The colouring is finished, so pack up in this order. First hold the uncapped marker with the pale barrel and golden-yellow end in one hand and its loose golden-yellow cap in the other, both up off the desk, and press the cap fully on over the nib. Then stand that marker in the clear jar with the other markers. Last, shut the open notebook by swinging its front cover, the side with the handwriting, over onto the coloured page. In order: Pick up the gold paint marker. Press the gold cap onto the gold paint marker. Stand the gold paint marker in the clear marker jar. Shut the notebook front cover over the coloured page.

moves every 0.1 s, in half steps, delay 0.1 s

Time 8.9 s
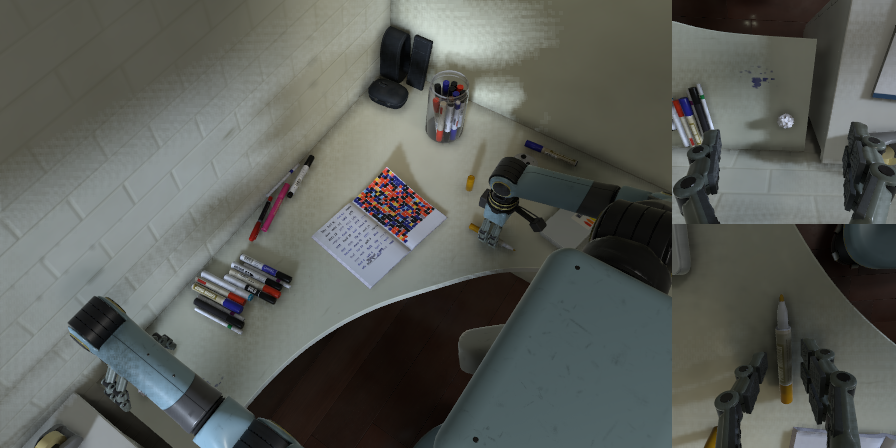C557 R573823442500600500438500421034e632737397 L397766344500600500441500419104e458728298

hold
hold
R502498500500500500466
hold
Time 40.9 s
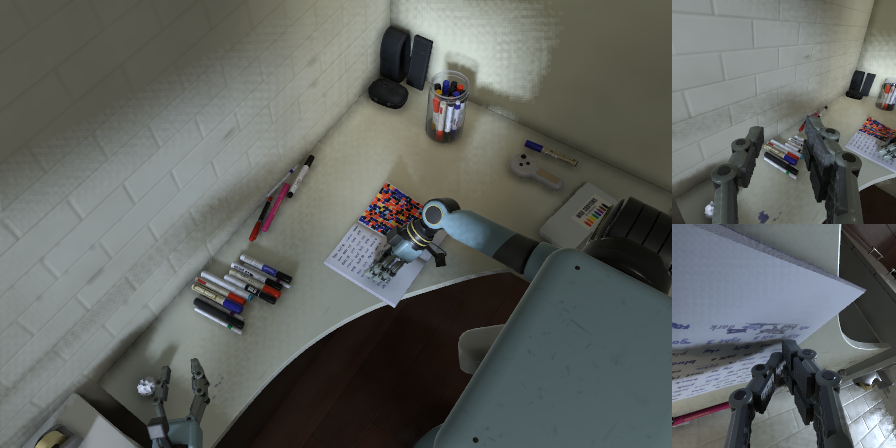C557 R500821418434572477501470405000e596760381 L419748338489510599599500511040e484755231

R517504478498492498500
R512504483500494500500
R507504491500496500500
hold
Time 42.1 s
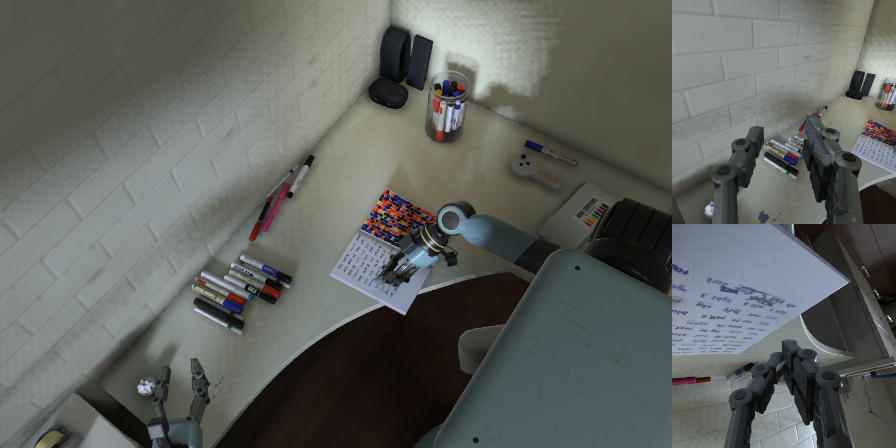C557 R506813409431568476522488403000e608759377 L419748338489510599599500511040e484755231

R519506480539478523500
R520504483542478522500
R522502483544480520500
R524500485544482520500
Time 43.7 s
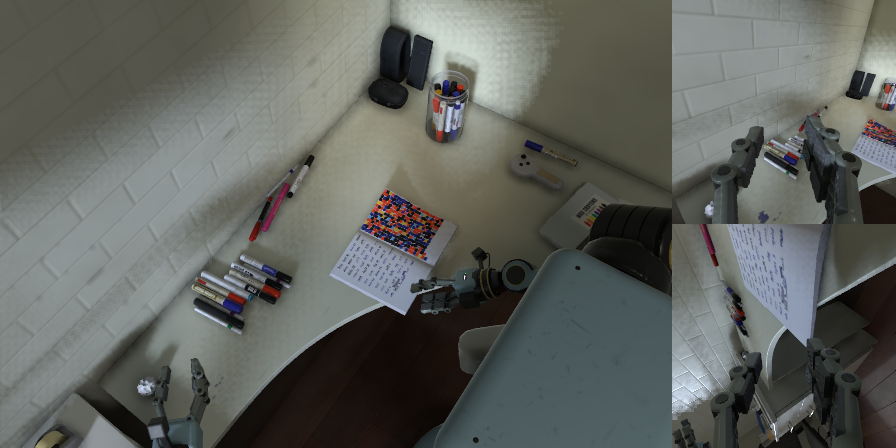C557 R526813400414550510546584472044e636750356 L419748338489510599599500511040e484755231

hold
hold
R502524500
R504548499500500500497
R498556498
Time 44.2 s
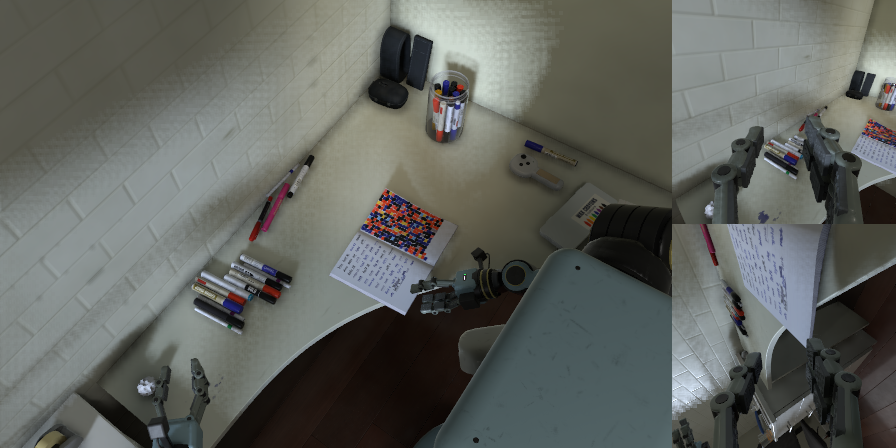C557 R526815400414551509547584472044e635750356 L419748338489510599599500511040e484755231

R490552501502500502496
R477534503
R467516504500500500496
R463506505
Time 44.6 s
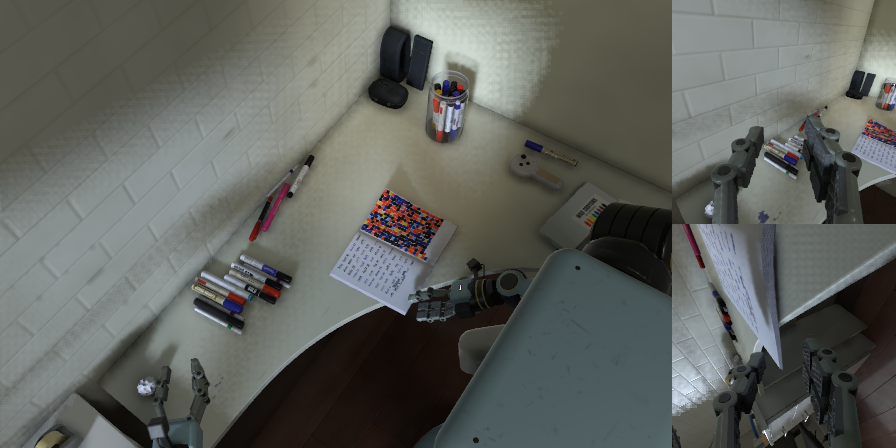C557 R524826399413549510545585473038e627755354 L419748338489511599599500511040e484755231

R465504503
R477500503
hold
hold
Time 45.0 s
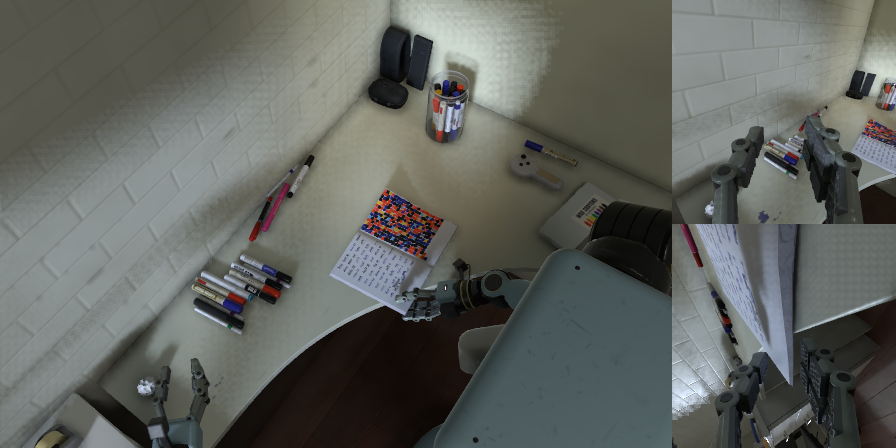C557 R516827400414549509546585473034e621758354 L418748338489510599599500511040e484755231

hold
hold
R500492500496504501496
R502484498489506505490
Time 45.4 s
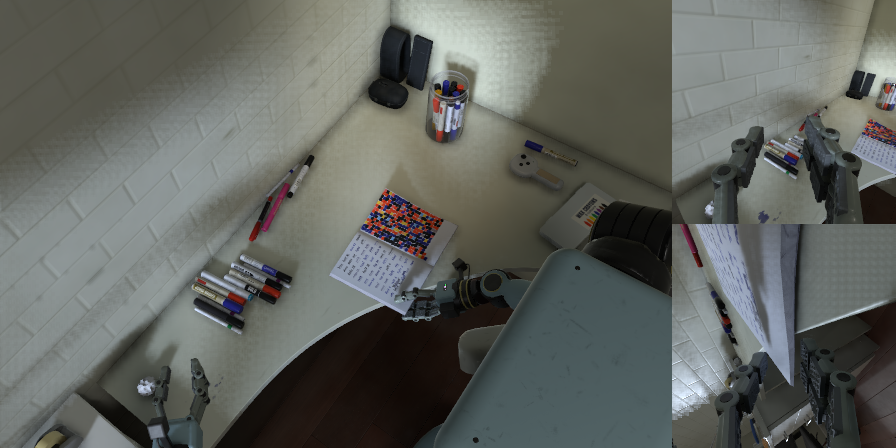C557 R517826400414550509546585472034e621758354 L419748338489510599599500511040e484755231

R502476500485508510500
R500470502482510514497
R501464504480514517500
R503458506475514521497
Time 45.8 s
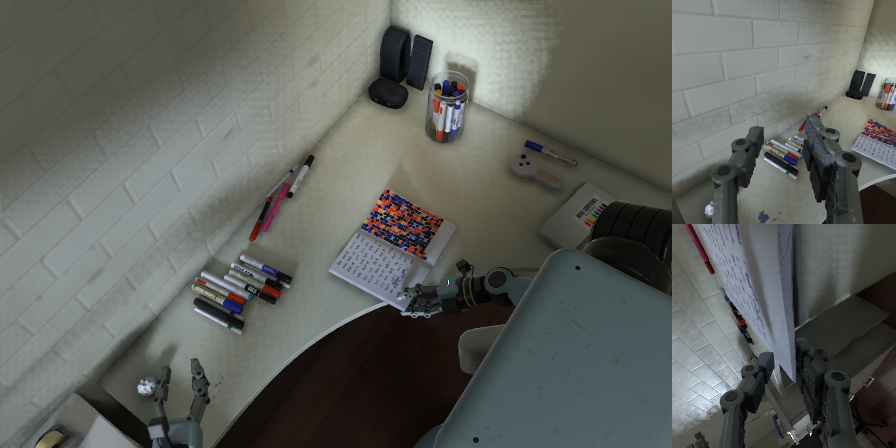C557 R517821400411544510537584459021e623757354 L419748338489510599599500511040e484755231

R507454511471514522500
R508454515469514524496
R510454519467514522500
R511456522467514522500
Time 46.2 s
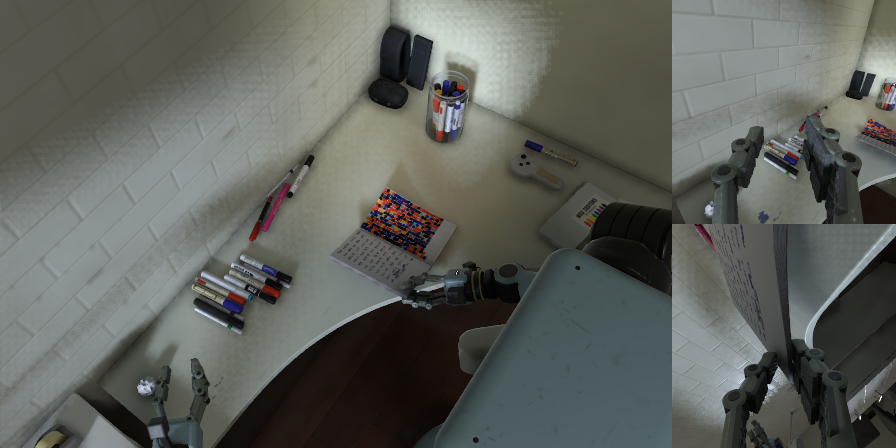C557 R519812403406531512518577439014e628754356 L419748338489510599599500511040e484755231

R515460526463514517500
R518464529458514515500
R520466533452514514500
R520470535450514514500
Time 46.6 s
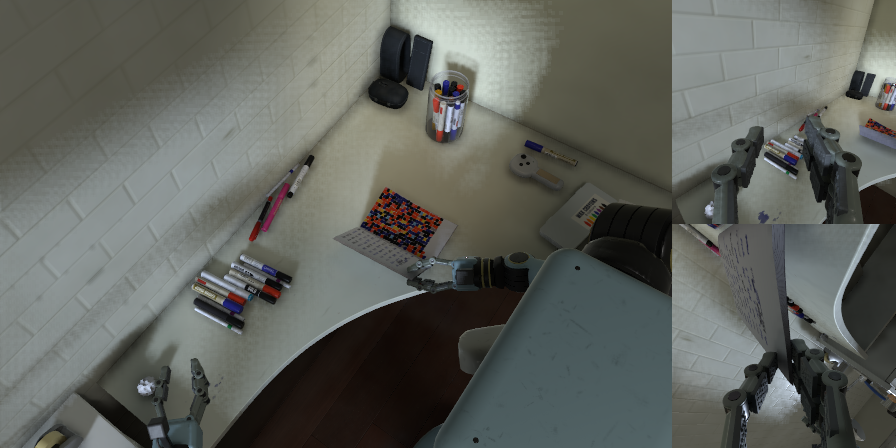C557 R522803409404524514502556417014e633751361 L419748338489510599599500511040e484755231

R522474535450514514500
R523478537450516514500
R523482539450514514500
R525488542450514514497
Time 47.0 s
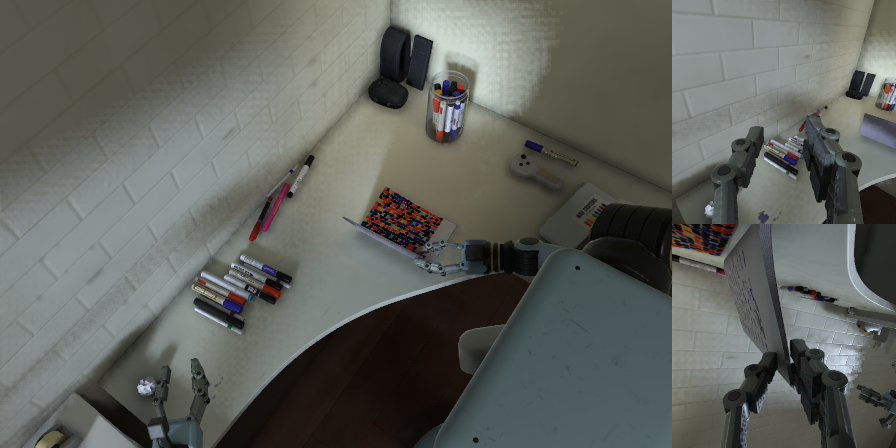C557 R527798417403520516489521403014e638746368 L419748338489510599599500511040e484755231

R525494542450514510500
R525498540449514505500
R525506542447516503500
R525510542447516501500
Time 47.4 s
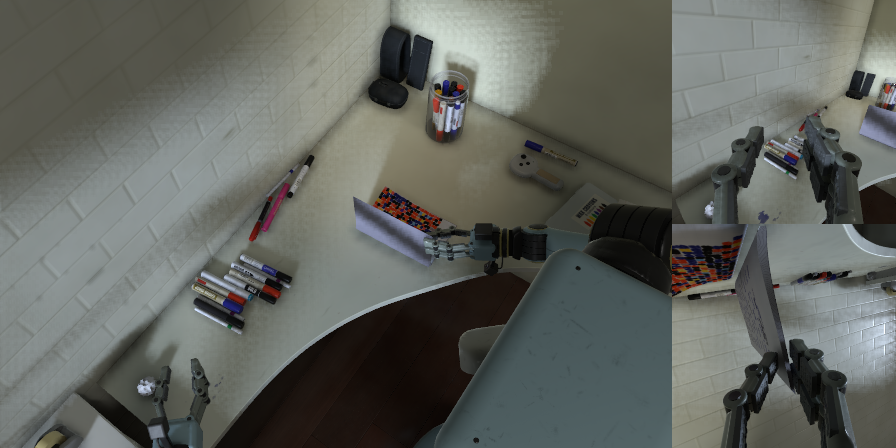C557 R532796424403519517480488403012e641742375 L419748338489510599599500511040e484755231

R525514540449514501500
R523516537451516502500
R523518537453516502500
R522522535455516502500
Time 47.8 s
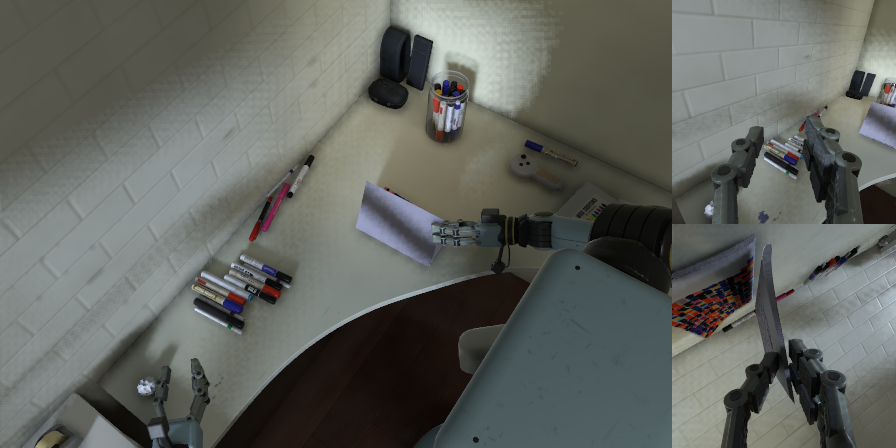C557 R538800434405525520469449420011e642739381 L419748338489510599599500511040e484755231

R520526533455516502500
R518530531457518502500
R518532529457518504500
R517534524459518505500
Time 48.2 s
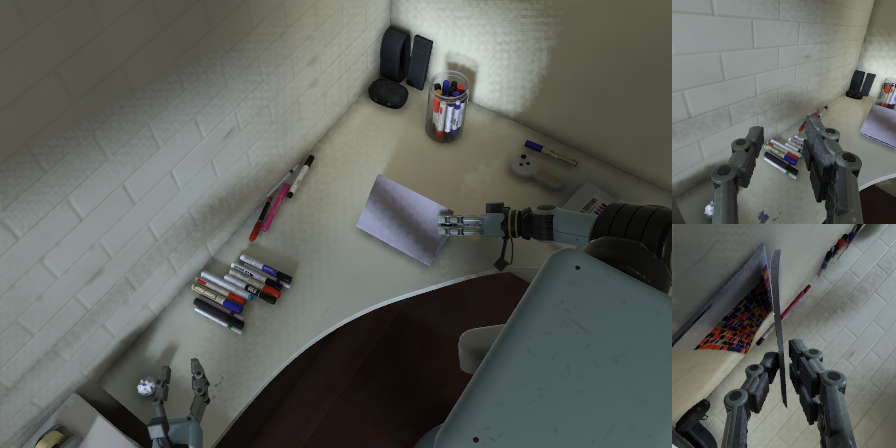C557 R542806441407530523462426445011e640739384 L419748338489510599599500511040e484755231

R513534522461518505500
R512532518463518505500
R508530515467516506500
R507526511473512505500
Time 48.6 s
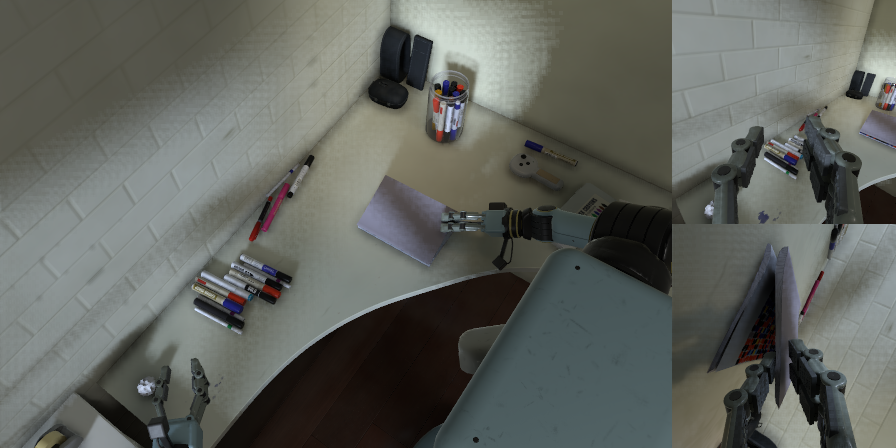C557 R544812445409533525460413471011e636743384 L419748338489510599599500511040e484755231

R505520507477510503500
R503516504482508502500
R504510503488506500500
R502506502494504501500
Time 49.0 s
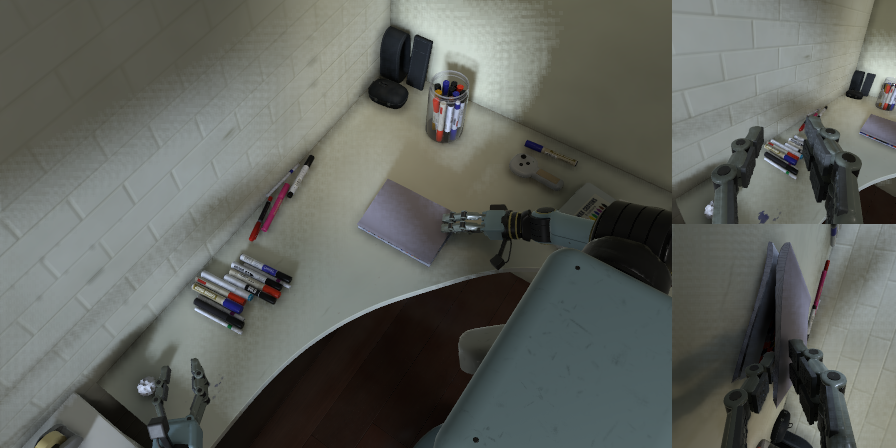C557 R545818447410535526462408491011e633745383 L419748338489510599599500511040e484755231

hold
R500502500498502500500
hold
hold
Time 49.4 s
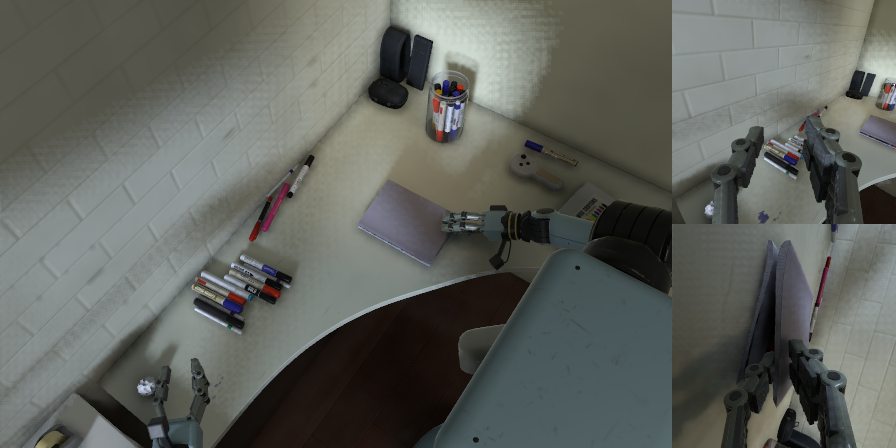C557 R546818447410536527462408494011e632746383 L419748338489510599599500511040e484755231

R500498500500500500489
hold
hold
hold
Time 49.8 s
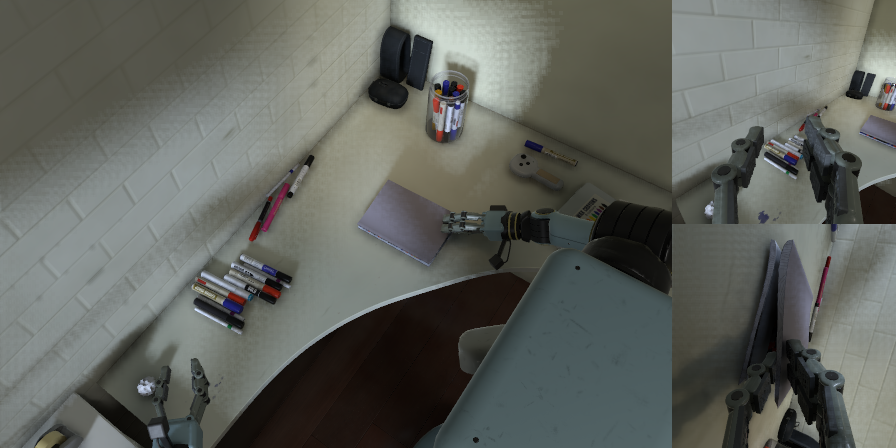C557 R546818447410536527462408494006e632745383 L419748338489510599599500511040e484755231

hold
R499500508
R496500518500500498500
R490500529
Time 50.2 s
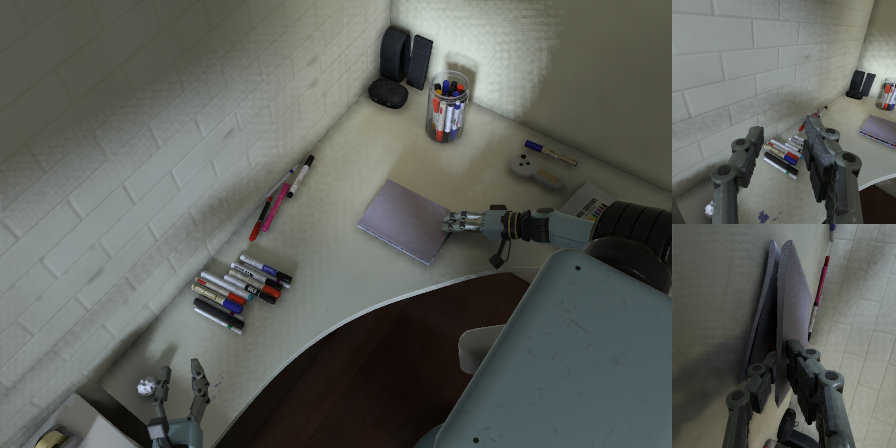C557 R545818448410535527462408494005e632746383 L419748338489510599599500511040e484755231

R489500535
R489500537
R489500535
R490500529
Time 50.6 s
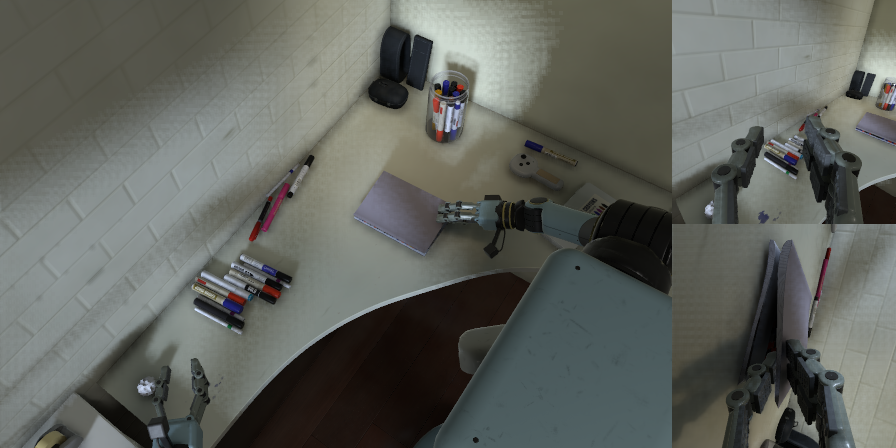C557 R543818454410535526462408493005e627747387 L419748338489510599599500511040e484755231

R493500521500502498510
R496500514500502498509
hold
hold
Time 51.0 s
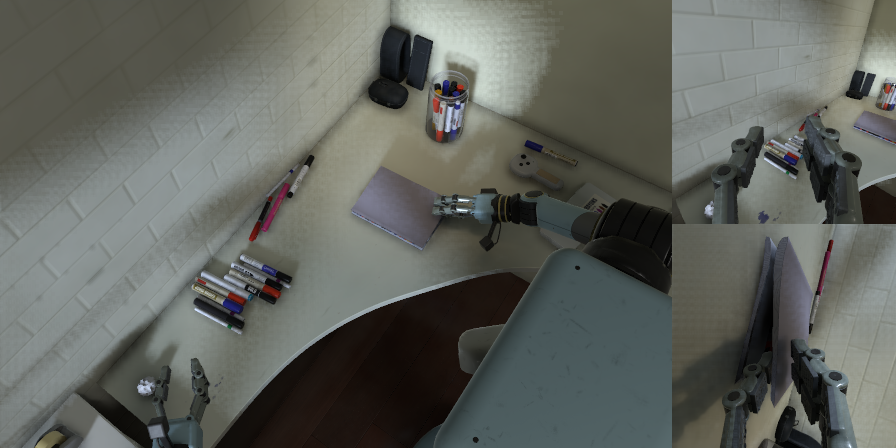C557 R541818459410535527462408494015e623748390 L419748338489510599599500511040e484755231

hold
hold
R508500497
R517500494
R527500491
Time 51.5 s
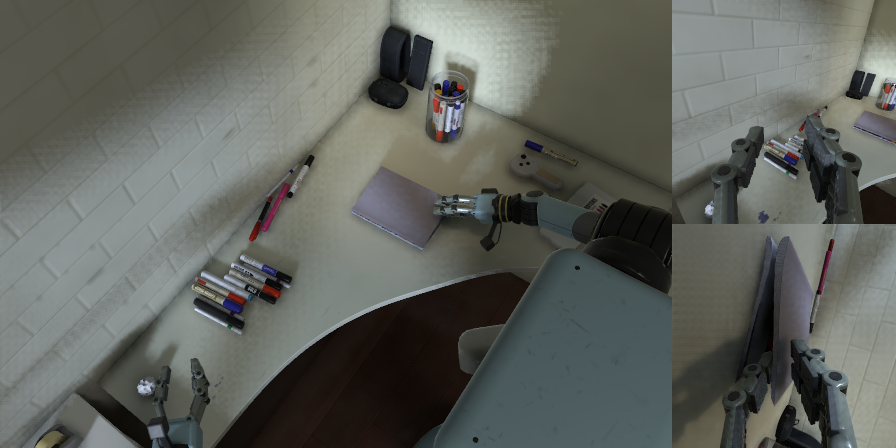C557 R543818459411536527461408494015e623747390 L418748338489510599599500511040e484755231

R536500489
R540500487
R540498487500500500508
R538488489499500496500
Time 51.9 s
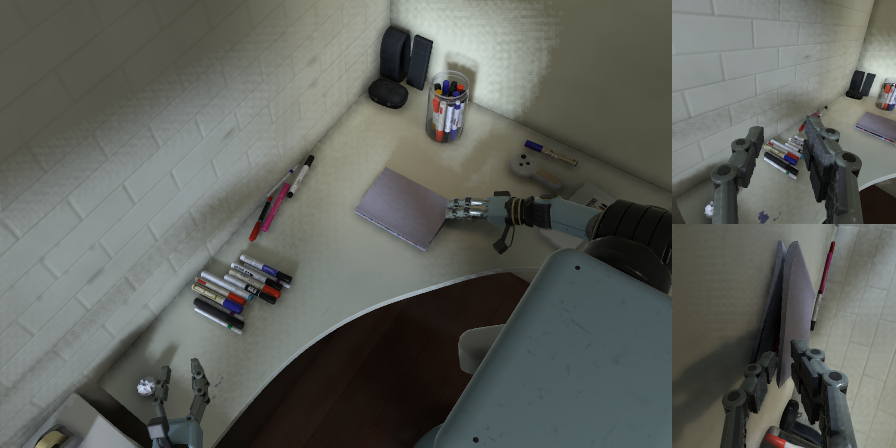C557 R550819456411536527461408494015e628745389 L419748338489510599599500511040e484755231

R534476490497500494518
R525468491497500490500
R517464492496500487511
R511468493495498489500
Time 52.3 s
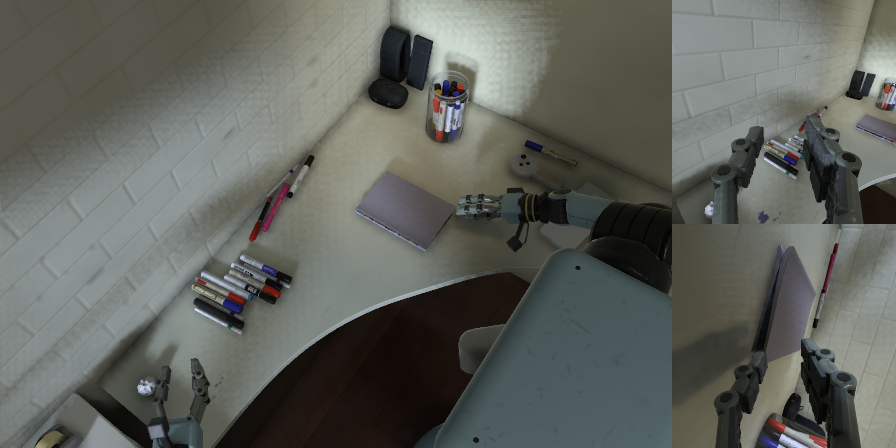C557 R557814455413541527457410495034e638737390 L419748338489510599599500511040e484755231

R507476495497498494500
hold
R502496500500500498500
hold
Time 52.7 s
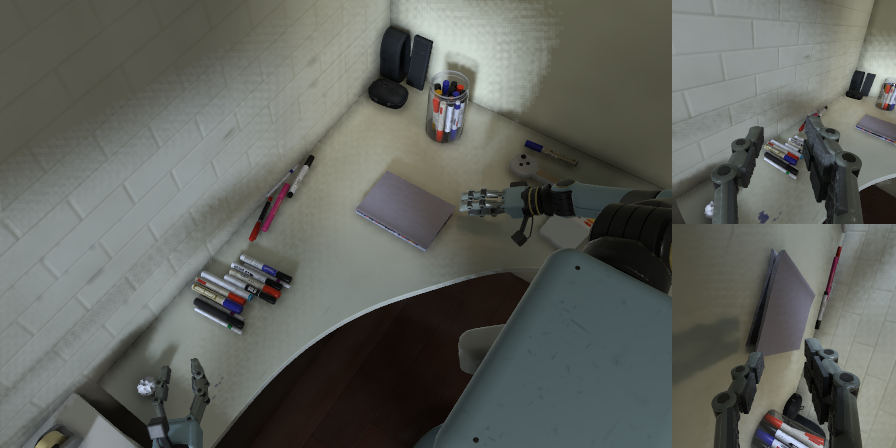C557 R558809454415546525451413497040e644729393 L419748338489510599599500511040e484755231

hold
hold
hold
hold
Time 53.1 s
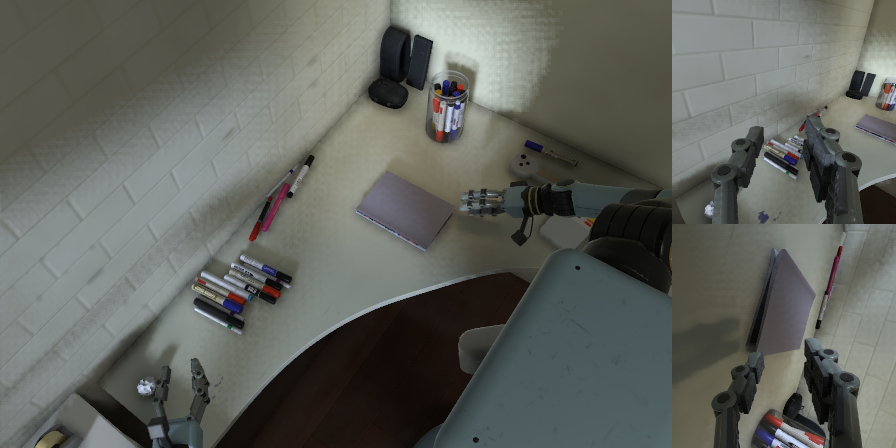C557 R558809454415547525451413497040e644729393 L419748338489510599599500511040e484755231

hold
hold
hold
hold
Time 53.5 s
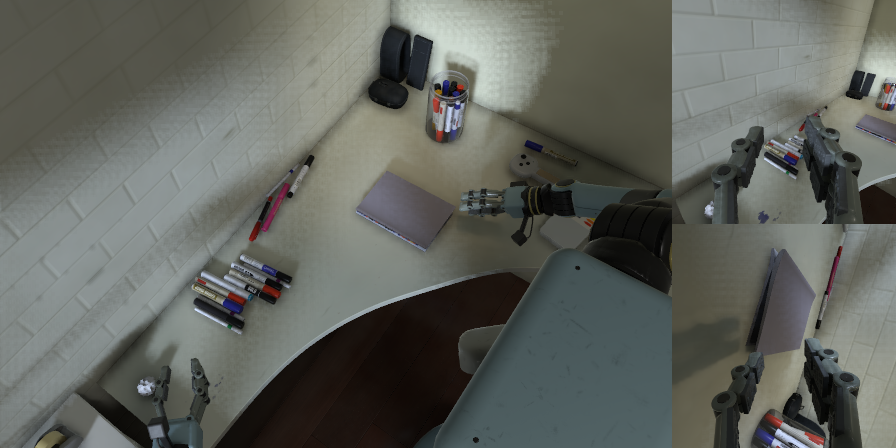C557 R558809454415547525451413497040e644729393 L419748338489510599599500511040e484755231

done
